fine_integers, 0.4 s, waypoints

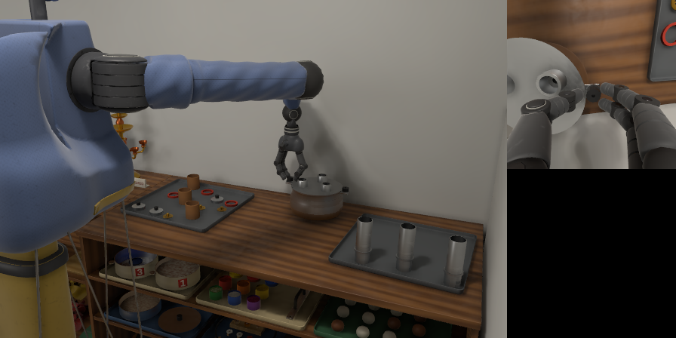R 936 -326 141, 1 0 -100, 16 99 0, 27, tips 0 -25 177, 15 24 178, -15 24 178. Base. Camera -838 -1066 823, 84 43 -32, 46 -89 -1
93588,-32615,14119,2473,31249,41,2696,0,-2530,17663,1517,2423,17806,-1517,2408,17795,0,0,0

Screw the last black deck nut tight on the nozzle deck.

93759,-32481,14187,-10013,29698,-6,2672,0,-2492,17658,1517,2480,17802,-1517,2338,17792,2,-2,2
